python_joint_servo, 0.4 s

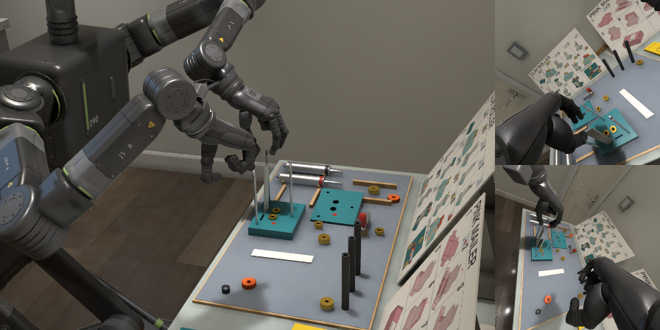R joints 72 53 -37 104 88 -89 -6, 481 -238 245, 0 0 -100, 64 77 0, 21, tips 17 22 107, 17 72 108, 6 44 74, -10 40 66, -21 39 60. L joints 119 19 -106 116 65 -82 102, 463 17 188, 9 5 -99, -99 -4 -10, 22, tips 15 -28 124, 24 -65 125, 7 -65 125, -10 -41 65, -21 -39 59. Torso joints 250. Base. Camera 895 -1253 821, -31 84 -45, 94 32 -6
right.servo_j([1.262, 0.926, -0.653, 1.814, 1.537, -1.560, -0.106])
right.gripper.move(0.021)
right.move_thumb(0.017, 0.022, 0.107)
right.move_index(0.017, 0.072, 0.108)
right.move_middle(0.006, 0.044, 0.074)
right.move_ring(-0.010, 0.040, 0.066)
right.move_little(-0.021, 0.039, 0.060)
left.servo_j([2.074, 0.333, -1.856, 2.018, 1.137, -1.429, 1.777])
left.gripper.move(0.022)
left.move_thumb(0.015, -0.028, 0.124)
left.move_index(0.024, -0.065, 0.125)
left.move_middle(0.007, -0.065, 0.125)
left.move_ring(-0.010, -0.041, 0.065)
left.move_little(-0.021, -0.039, 0.059)
torso.move(0.250)
base.move(0.000, 0.000, 0.000)

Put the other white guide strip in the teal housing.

right.servo_j([1.257, 0.920, -0.657, 1.810, 1.535, -1.555, -0.115])
right.move_thumb(0.016, 0.022, 0.107)
right.move_ring(-0.010, 0.040, 0.065)
right.move_little(-0.021, 0.038, 0.059)
left.servo_j([2.079, 0.333, -1.855, 2.016, 1.145, -1.430, 1.773])
left.move_thumb(0.015, -0.029, 0.124)
left.move_ring(-0.010, -0.040, 0.066)
left.move_little(-0.021, -0.040, 0.059)
